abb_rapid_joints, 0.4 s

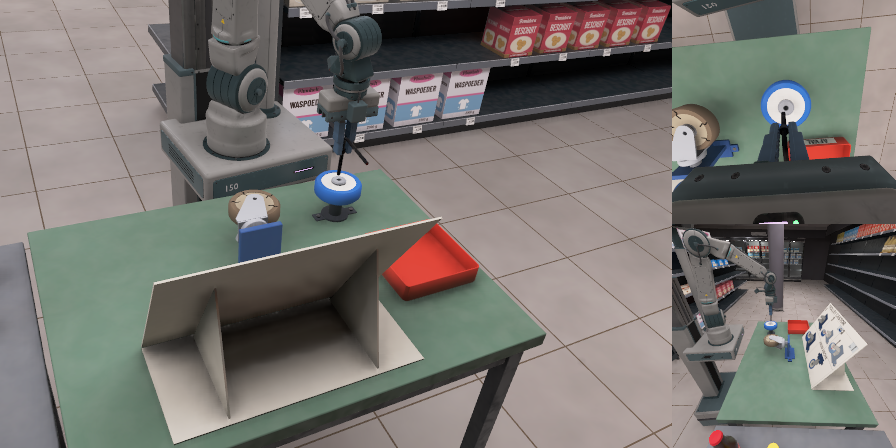R joints -112 -6 -99 121 -7 59 23, 416 60 171, -1 0 -100, 11 99 0, 11. Torso joints 439. Base. Camera 1297 -613 773, -64 50 -58, 55 83 10
MoveAbsJ [-112.3,-6.0,-99.1,121.0,-6.8,58.6,23.1], vmax, fine, tool0;
g_MoveTo 11.5;
Set_torso [439.3];
Set_base [0.0,0.0,0.0];

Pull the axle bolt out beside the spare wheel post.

MoveAbsJ [-110.7,-4.8,-97.7,122.9,-5.2,56.1,22.2], vmax, fine, tool0;
g_MoveTo 0.0;
